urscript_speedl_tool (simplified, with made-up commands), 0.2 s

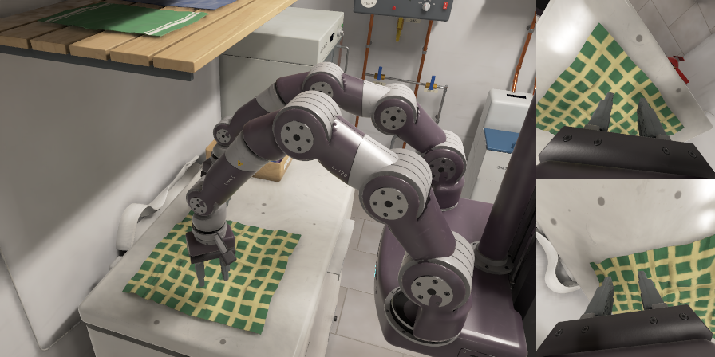R -129 730 1004, -18 98 -1, 89 16 -42, 44. L -106 718 708, 0 100 4, -95 1 -32, 43. Base. Camera 812, 1 54 84, 100 -2 0

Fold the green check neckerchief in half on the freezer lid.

right: speedl(in_tool([0.003, 0.047, -0.009, -0.12, 0.01, -0.11]), a=5)
right: rq_move(137)
left: speedl(in_tool([-0.011, 0.055, 0.016, 0.05, -0.04, 0.63]), a=5)
left: rq_move(138)
set_base([0.000, 0.000, 0.00])
